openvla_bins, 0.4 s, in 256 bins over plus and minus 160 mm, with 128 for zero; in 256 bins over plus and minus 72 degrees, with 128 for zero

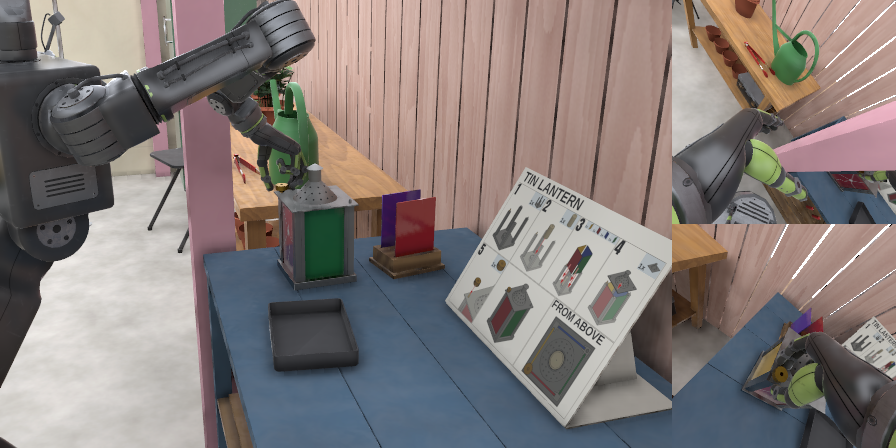R -115 -85 1507, 0 94 35, 94 -12 31, 32, tips 15 24 125, 24 70 125, 7 70 125, -10 40 66, -22 39 60. L -515 -285 1650, 79 57 -22, -25 -4 -97, 96, tips 15 12 123, 21 -106 124, 4 -106 125, -13 -107 122, -28 -104 102. Base. Camera 1427, 0 -94 -34

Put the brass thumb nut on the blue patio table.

129 128 127 128 128 128 84 128 128 128 128 128 128 128 128 128 128 128 128 128 128 128 129 128 127 128 128 128 255 128 128 128 128 128 128 128 128 128 128 128 128 128 128 128 128 128 128
